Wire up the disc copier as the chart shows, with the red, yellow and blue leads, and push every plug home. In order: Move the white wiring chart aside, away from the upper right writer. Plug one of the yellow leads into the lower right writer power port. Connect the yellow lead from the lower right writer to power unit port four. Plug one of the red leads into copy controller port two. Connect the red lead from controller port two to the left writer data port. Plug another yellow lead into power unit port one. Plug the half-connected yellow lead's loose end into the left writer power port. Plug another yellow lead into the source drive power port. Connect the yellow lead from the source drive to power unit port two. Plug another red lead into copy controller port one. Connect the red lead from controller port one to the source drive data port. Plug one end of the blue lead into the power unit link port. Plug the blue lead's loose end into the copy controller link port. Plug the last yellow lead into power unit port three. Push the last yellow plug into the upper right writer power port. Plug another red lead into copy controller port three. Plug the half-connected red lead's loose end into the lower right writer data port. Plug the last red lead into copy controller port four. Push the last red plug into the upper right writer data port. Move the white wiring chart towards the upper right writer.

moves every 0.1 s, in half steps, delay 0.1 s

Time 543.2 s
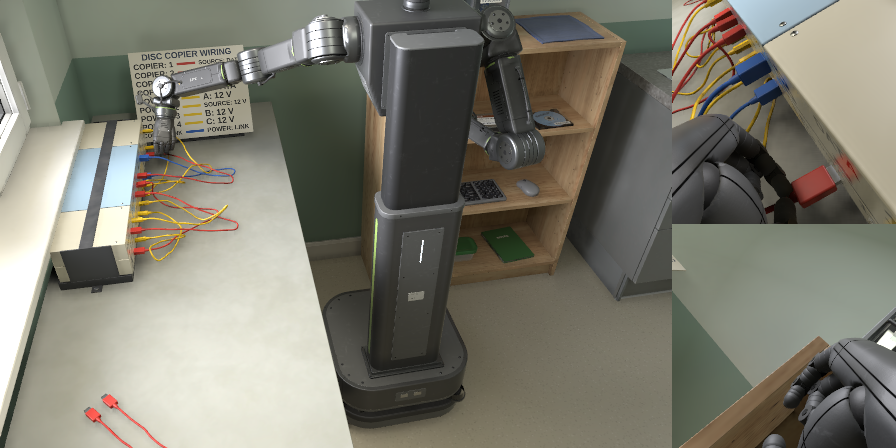C538 R562712681458549576454416529013t514521590i514557591m506537562r491534555l482532551e618694575 L368737639473596504482491598000t512468591i515455594m505462553r491464547l482465543e447670648

L484498494
L484498496
L488498497
hold
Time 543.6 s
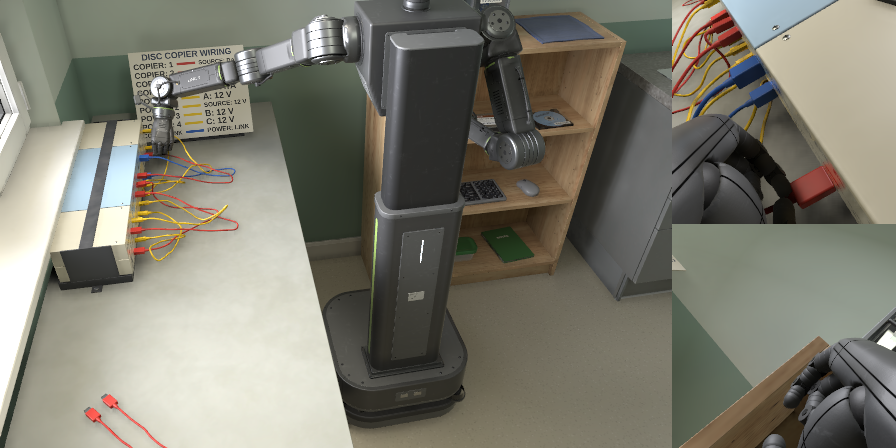C538 R561712681458549576454416529013t514521590i514557591m506537562r491534555l482532551e618694575 L367737639473596504482491598000t511468590i515455594m505462553r491464547l482465543e445670647

hold
hold
L498498496
L504498498500500500500t504489493i503512489m500500501r500500501l500500501
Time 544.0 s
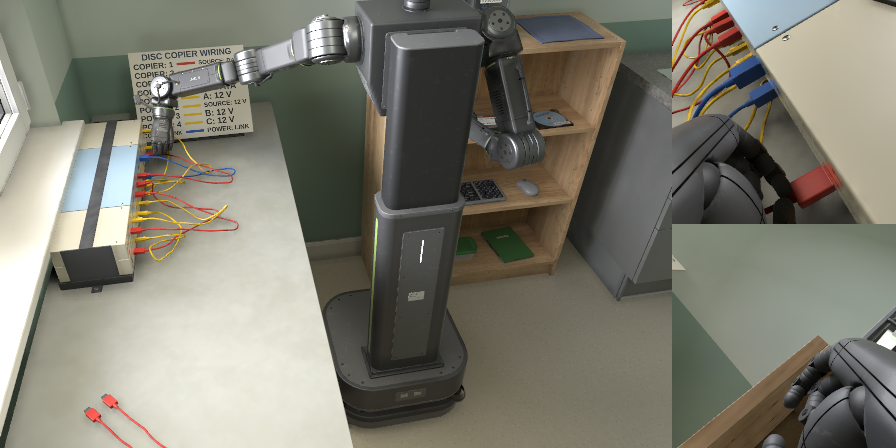C538 R562712681458549576454416529013t514521590i514557591m506537562r491534555l482532551e618694575 L367737639473596504482491598000t512468590i515455594m505462553r491464547l482465543e445670646

L506498499t503500499i500499496m500502505r500501503l501502504
Lt503509500i499489498m500501506r500502507
L504494498t502511501i499487499m500501504l501502505
L506492499m500500502
